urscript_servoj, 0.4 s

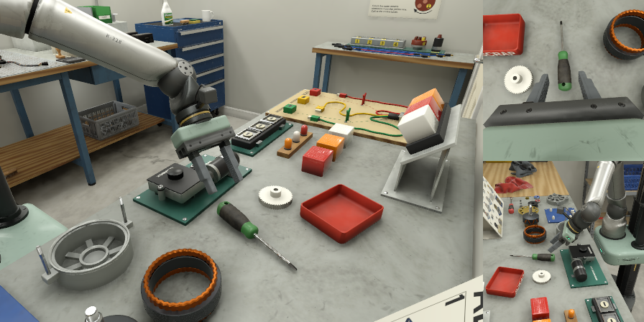R joints -41 20 17 101 -54 59 -79, 462 364 83, 63 -17 -76, -26 -97 0, 52. Torso joints 365. Base. Camera 784 -44 415, -50 72 -48, 82 57 0
servoj([-0.7191, 0.3512, 0.2976, 1.7664, -0.9481, 1.0216, -1.3789])
rq_move(134)
set_torso([0.365])
set_base([0.000, 0.000, 0.0000])

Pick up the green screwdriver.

servoj([-0.7207, 0.3882, 0.2817, 1.7933, -0.9900, 0.9760, -1.3254])
rq_move(138)
